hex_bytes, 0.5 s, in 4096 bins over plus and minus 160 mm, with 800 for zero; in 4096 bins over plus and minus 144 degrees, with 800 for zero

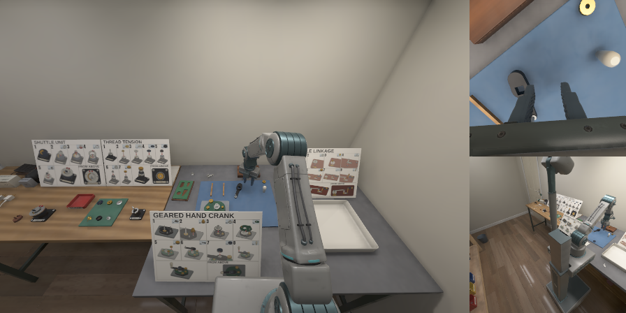R 83 706 640, 1 100 1, 87 0 -48, 36. Base. Camera 788, 0 62 78, 100 0 0

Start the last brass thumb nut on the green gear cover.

C02B3F906800804537ACD800800800
